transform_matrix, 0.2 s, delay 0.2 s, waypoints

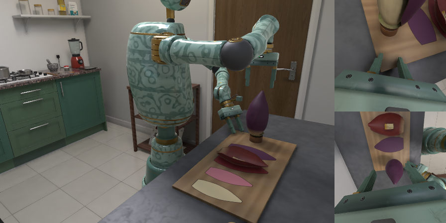R 412 -209 291, -2 -6 -100, -91 40 0, 80. L 365 -70 27, 34 -55 -76, -85 -53 0, 40. Base. Camera 177 -1156 512, -14 93 -34, 99 13 -4
right matrix: -0.404 -0.914 -0.022 0.412 -0.912 0.405 -0.062 -0.209 0.065 -0.005 -0.998 0.291; gripper: 0.080
left matrix: 0.401 -0.849 0.343 0.365 -0.645 -0.528 -0.553 -0.070 0.651 0.001 -0.759 0.027; gripper: 0.040
base: 0.000 0.000 0.000

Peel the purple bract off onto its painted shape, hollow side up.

right matrix: -0.527 -0.849 -0.034 0.423 -0.847 0.528 -0.066 -0.181 0.074 -0.006 -0.997 0.290
left matrix: 0.416 -0.843 0.341 0.364 -0.643 -0.538 -0.545 -0.071 0.643 0.007 -0.766 0.022
